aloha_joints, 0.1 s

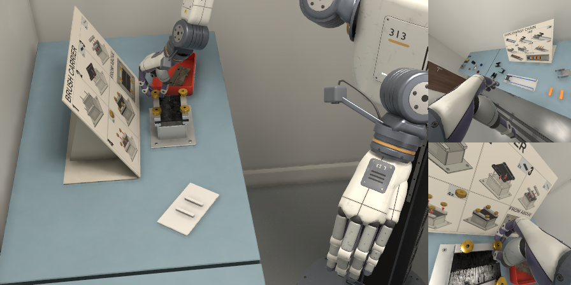R joints 37 121 -100 121 22 -42 135, 154 -648 957, 0 0 -100, 14 -99 0, 19, tips 14 30 124, 24 63 125, 6 64 125, -10 43 56, -22 42 51. L joints 94 22 -66 87 59 -97 56, 631 68 1284, 0 0 -100, -100 0 0, 96, tips 15 12 123, 21 -106 124, 4 -106 125, -13 -107 122, -28 -104 102. Torso joints 809. Camera 1237 217 1998, -63 -40 -66, -52 85 -1
[1.643, 0.392, -1.154, 1.520, 1.032, -1.697, 0.981, 1.00, 0.015, 0.012, 0.123, 0.021, -0.106, 0.124, 0.004, -0.106, 0.125, -0.013, -0.107, 0.122, -0.028, -0.104, 0.102, 0.642, 2.112, -1.740, 2.105, 0.391, -0.732, 2.361, 0.19, 0.014, 0.030, 0.124, 0.024, 0.063, 0.125, 0.006, 0.064, 0.125, -0.010, 0.043, 0.056, -0.022, 0.042, 0.051, 0.809]

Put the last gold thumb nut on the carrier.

[1.643, 0.393, -1.154, 1.521, 1.033, -1.697, 0.981, 1.00, 0.015, 0.012, 0.123, 0.021, -0.106, 0.124, 0.004, -0.106, 0.125, -0.013, -0.107, 0.122, -0.028, -0.104, 0.102, 0.656, 2.130, -1.775, 2.095, 0.284, -0.652, 2.333, 0.27, 0.014, 0.025, 0.124, 0.024, 0.067, 0.125, 0.006, 0.068, 0.125, -0.010, 0.043, 0.056, -0.021, 0.041, 0.051, 0.809]
